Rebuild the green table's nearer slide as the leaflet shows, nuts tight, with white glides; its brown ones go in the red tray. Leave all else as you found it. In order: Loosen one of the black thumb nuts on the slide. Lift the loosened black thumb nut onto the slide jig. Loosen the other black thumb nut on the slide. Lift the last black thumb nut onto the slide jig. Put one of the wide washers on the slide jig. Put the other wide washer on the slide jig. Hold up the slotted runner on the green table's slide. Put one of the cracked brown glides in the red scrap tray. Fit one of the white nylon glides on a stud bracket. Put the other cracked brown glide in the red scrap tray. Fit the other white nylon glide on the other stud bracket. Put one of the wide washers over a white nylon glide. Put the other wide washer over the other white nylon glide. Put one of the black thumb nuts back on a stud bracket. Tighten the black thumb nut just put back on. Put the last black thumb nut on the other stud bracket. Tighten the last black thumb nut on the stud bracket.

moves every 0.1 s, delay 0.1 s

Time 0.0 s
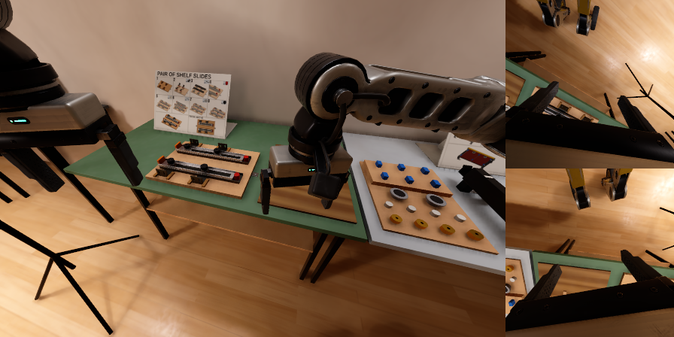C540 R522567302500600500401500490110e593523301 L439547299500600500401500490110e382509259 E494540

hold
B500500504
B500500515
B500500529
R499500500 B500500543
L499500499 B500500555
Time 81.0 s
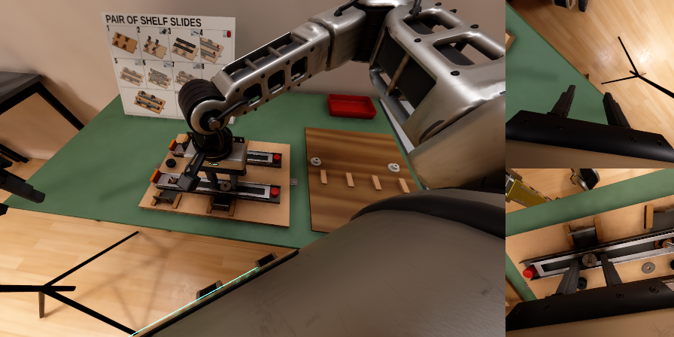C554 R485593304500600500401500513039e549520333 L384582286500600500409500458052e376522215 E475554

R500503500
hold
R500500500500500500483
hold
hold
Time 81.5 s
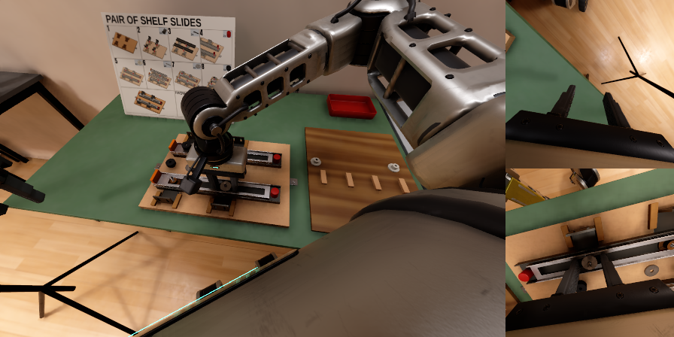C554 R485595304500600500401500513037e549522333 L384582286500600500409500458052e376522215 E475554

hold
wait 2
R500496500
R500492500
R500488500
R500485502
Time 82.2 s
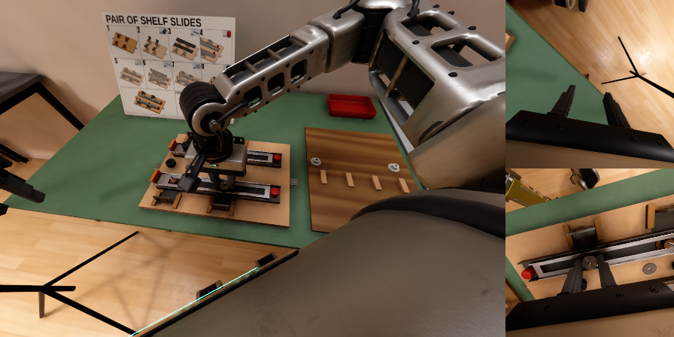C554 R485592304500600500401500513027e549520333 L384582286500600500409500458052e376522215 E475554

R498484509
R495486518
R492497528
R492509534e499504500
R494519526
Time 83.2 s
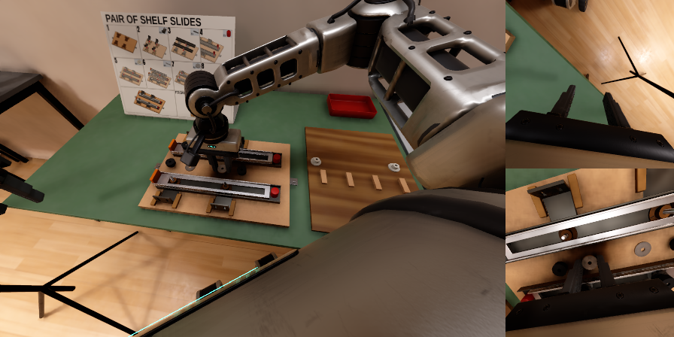C554 R481597319500600500401500513027e549523333 L384581286500600500409500458052e376522215 E475554

hold
hold
R500500500
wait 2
R500496500 L504491501500494500500
R500491500 L510483502500488500500
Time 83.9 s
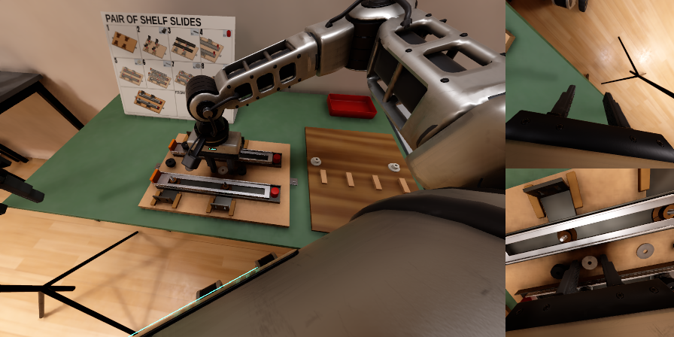C554 R481598319500600500401500513039e549524333 L384581286500600500410500457052e376522215 E475554

R500486500 L522481506500485500500
R502483500 L534485509500485500500
R507479504 L544493512500485500500e503490522
R515476508 L549499513500485500500
R529478514 L551502513500485500500
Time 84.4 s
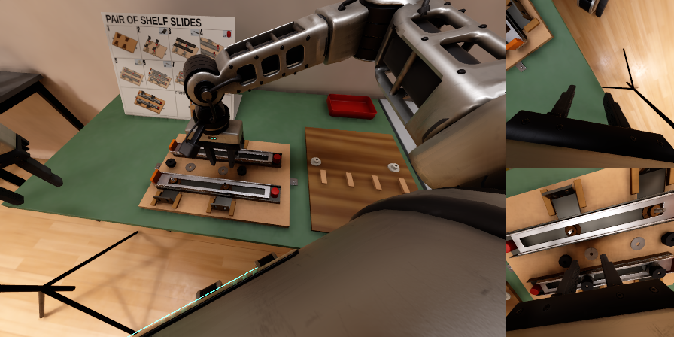C554 R484588320500600500401500513039e554518332 L403575291500600500426500432052e378518224 E475554

R541481519 L551504513500485499500
R547484522 L551504513500485499500
R548487523 L551504513500485500500e513493536
R548491523 L551503513500486500500e517491538
R547493523 L550503513500485500500
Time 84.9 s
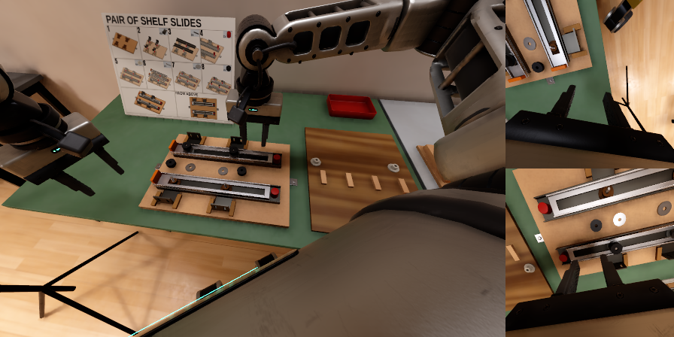C554 R508580332500600500401500513039e580517326 L430577298499600500447500415052e384515244 E475554

R540498519 L550504513500485499500
R531504515e526502486 L550505513500485499500
R518508509 L550507513501485500500
R508508504 L547511513501485500500
R502506501 L537517510500485499500
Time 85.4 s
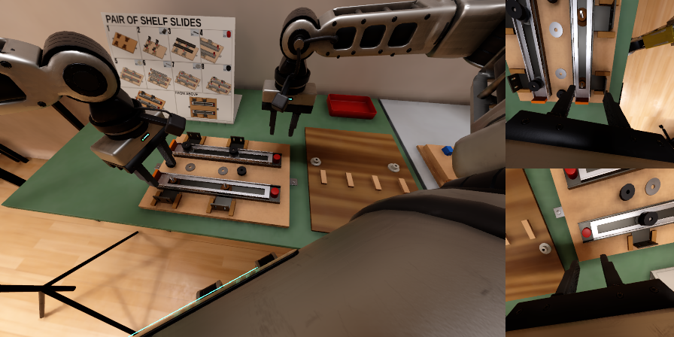C554 R522581338500600500401500513039e592519321 L457580305499600500473500404052e399515264 E475554

L524520506500486499500e517506517
L512517503501491500500
L504511501501496500500
L501506500
hold
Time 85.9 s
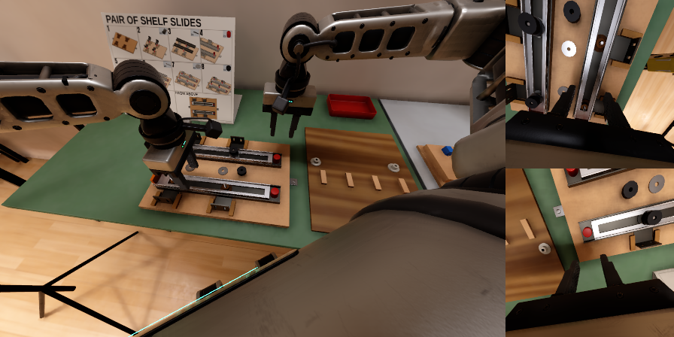C554 R522582338500600500401500513039e592519321 L464587307500600500487500401052e404518269 E475554

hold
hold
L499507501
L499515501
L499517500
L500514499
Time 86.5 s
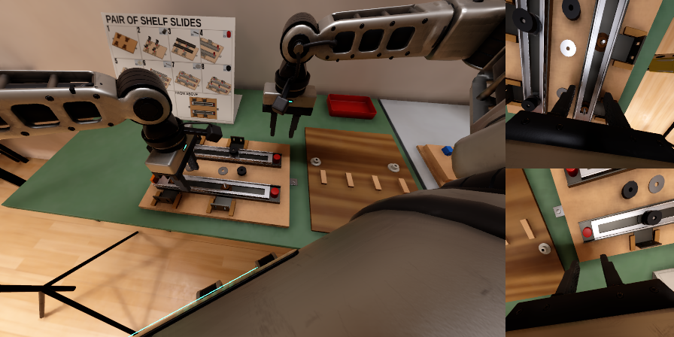C554 R522582338500600500401500513039e591519321 L463592307500600500487500401052e404521270 E475554

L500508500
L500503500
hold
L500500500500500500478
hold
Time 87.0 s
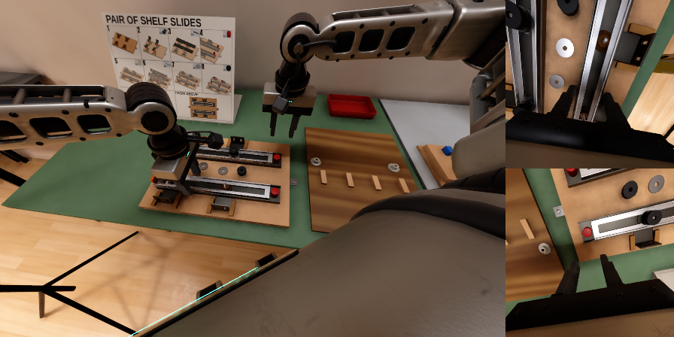C554 R522582338500600500401500513039e592519321 L463595307500600500487500401052e404522270 E475554

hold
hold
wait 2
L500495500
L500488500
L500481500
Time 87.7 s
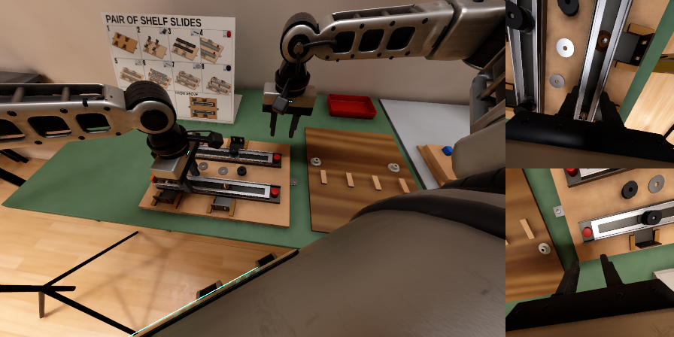C554 R522582338500600500401500513039e592519321 L463593307500600501487501401038e404522270 E475554

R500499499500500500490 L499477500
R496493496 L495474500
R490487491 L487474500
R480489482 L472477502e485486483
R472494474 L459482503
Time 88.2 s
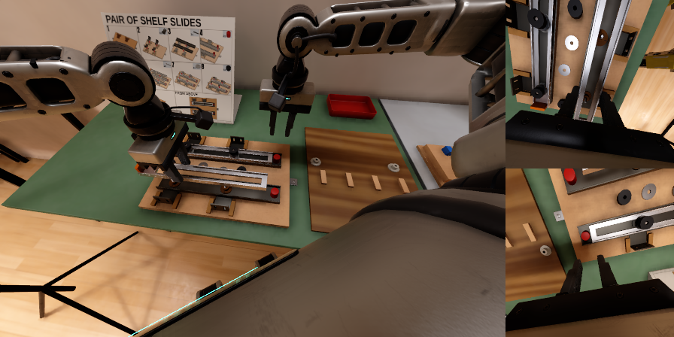C554 R519579335500600500401500513029e590518321 L459581307500600501486501401038e402516267 E475554

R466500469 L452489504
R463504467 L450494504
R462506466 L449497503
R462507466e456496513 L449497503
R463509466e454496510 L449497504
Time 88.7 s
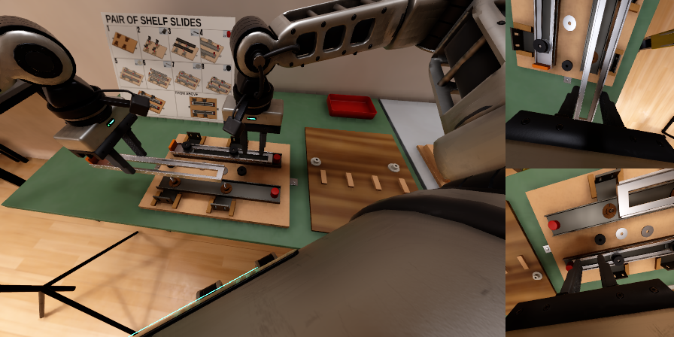C554 R498580317500600500401500513029e568515330 L431576309500600500486500401038e388515251 E475554

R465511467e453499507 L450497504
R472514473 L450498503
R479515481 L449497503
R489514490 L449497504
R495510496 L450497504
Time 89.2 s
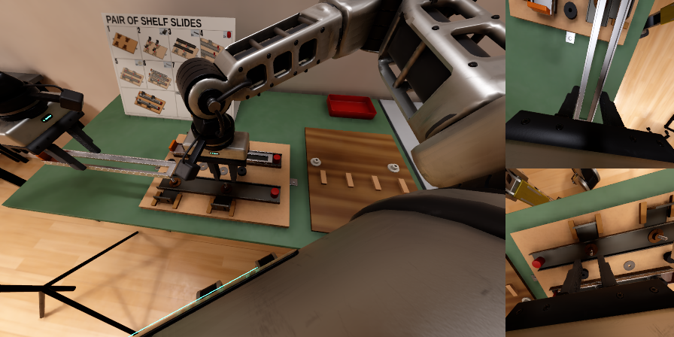C554 R485587305501600500401501513029e551516332 L406575311500600500486500401038e384517243 E475554

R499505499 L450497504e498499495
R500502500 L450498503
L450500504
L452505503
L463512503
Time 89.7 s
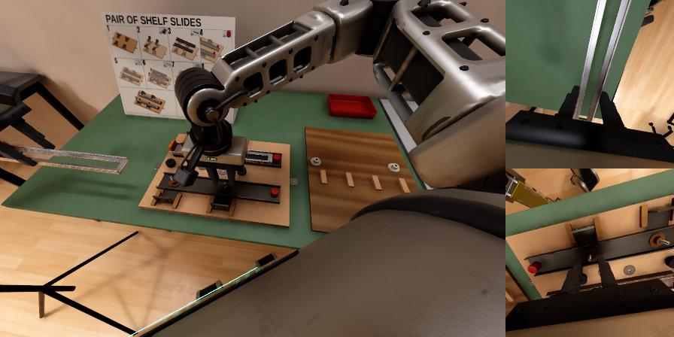C554 R485588304500600500401500513029e549518332 L379575313500600500487500401038e382518241 E475554

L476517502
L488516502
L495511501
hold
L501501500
